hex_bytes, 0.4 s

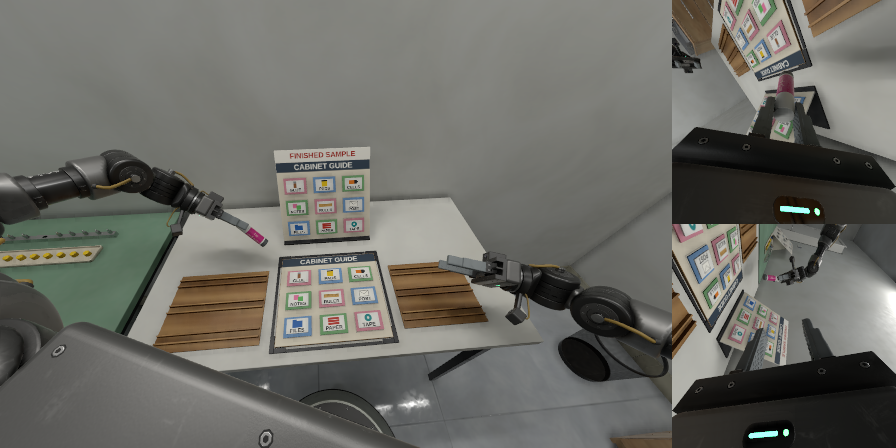R 260 444 292, -96 0 28, -12 -91 -40, 50. L -271 481 444, 76 65 -2, -52 62 59, 26. Base. Head 16 47. Camera 639, 0 73 68, 100 0 0

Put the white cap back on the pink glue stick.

8098017FE8008008008BF90CB8C4E8572938887FF5800800800800800
